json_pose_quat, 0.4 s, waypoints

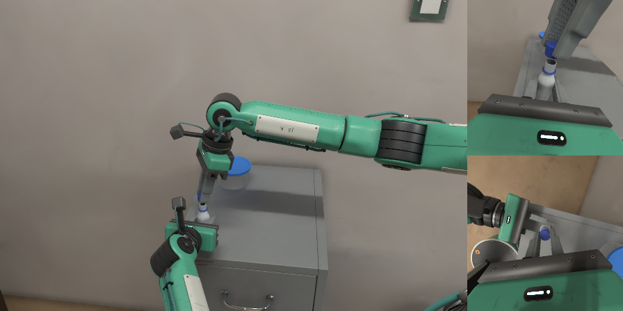R 745 125 119, 9 24 -97, 93 -36 0, 20. L 750 121 40, 61 -75 -26, -77 -63 0, 29. Camera 48 561 673, 70 -53 -48, -60 -80 0
{"right": {"position": [0.745, 0.125, 0.119], "rotation": [0.072, -0.817, -0.562, -0.108], "gripper": 0.020}, "left": {"position": [0.750, 0.121, 0.040], "rotation": [0.261, 0.719, -0.339, 0.548], "gripper": 0.029}}

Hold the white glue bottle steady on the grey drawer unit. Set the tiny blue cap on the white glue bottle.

{"right": {"position": [0.743, 0.125, 0.110], "gripper": 0.000}, "left": {"position": [0.750, 0.122, 0.040], "gripper": 0.000}}
